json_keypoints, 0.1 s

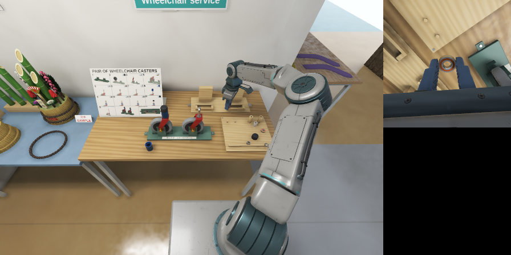R 674 -53 159, 0 0 -100, -87 50 0, 27. Base. Head 0 51. Camera 0 150 799, 63 0 -78, 0 -100 0
{"arm": {"points": [674.1, -52.3, 279.2, 694.5, -64.4, 159.2, 654.1, -41.0, 159.1]}, "base": [0.0, 0.0, 0.000], "head": [0.000, 0.890]}

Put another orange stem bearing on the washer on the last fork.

{"arm": {"points": [653.7, -2.3, 317.0, 669.3, -11.9, 197.0, 637.5, 6.5, 197.1]}, "base": [-0.1, 0.0, 0.000]}
